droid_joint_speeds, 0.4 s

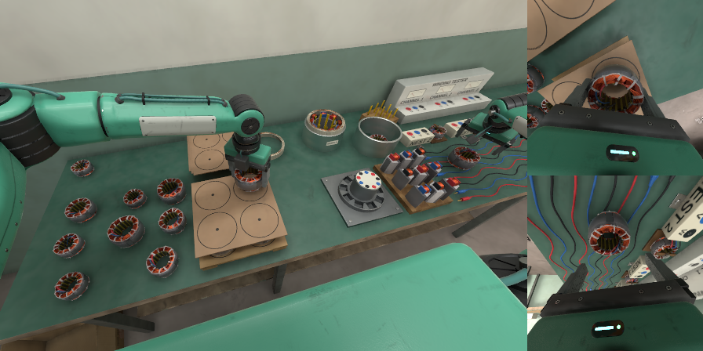R joints 43 83 -52 59 -112 59 -130, 486 -923 101, 19 -46 -87, 93 38 1, 110. L joints 96 6 -103 93 96 -78 48, 519 -90 135, -1 1 -100, -61 -79 0, 87. Torso joints 627. Base. Head -16 50. Camera 131 -25 613, 62 -17 -77, -27 -96 0

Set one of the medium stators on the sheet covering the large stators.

[-0.02, -0.06, -0.01, -0.10, 0.01, -0.06, -0.05, 0.00, 0.00, 0.00, 0.00, 0.00, 0.00, 0.00, 0.00, 0.30, 0.000, 0.000, 0.000, 0.000, 0.00, 0.00]
